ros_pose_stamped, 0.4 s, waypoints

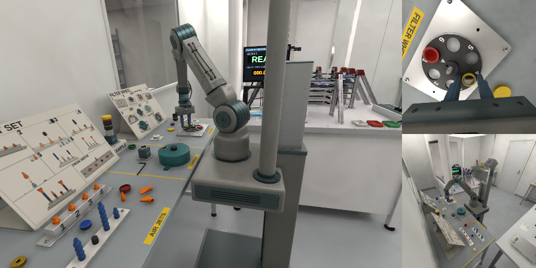R 383 -349 36, 0 0 -100, 73 69 0, 34. Base. Camera -36 757 420, 26 -90 -35, -96 -26 -5
pose: {position: {x: 0.3828, y: -0.3494, z: 0.0359}, orientation: {x: 0.396, y: 0.918, z: -0.001, w: 0.001}}
gripper: {position: 0.0337}
base: {forward: 0.0000, left: 0.0000, turn_left: 0.000}

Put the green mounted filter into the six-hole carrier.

pose: {position: {x: 0.3829, y: -0.3494, z: 0.0518}, orientation: {x: 0.389, y: 0.921, z: -0.003, w: 0.002}}
gripper: {position: 0.0340}
